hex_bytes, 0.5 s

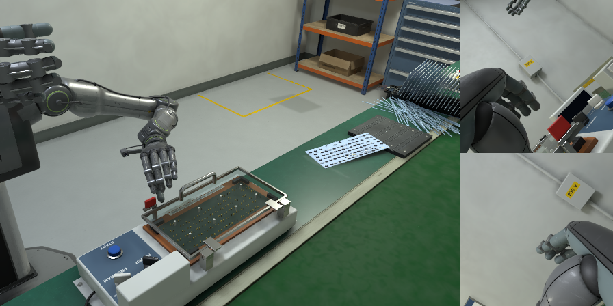R -240 157 525, 91 -10 39, 39 -5 -92, 114, tips 18 -13 147, 25 124 148, 5 125 149, -15 125 145, -33 123 122. L -155 630 826, 30 58 -76, 0 79 61, 73, tips 18 -12 148, 25 -102 149, 5 -103 149, -15 -103 145, -32 -105 130. Camera 767, 2 52 85, 100 -5 0

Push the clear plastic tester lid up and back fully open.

8007FB80680280080000080080080080080080080080080080080080080080080080182D8168227D67FD57D800800800800800800800800800800800800800800800
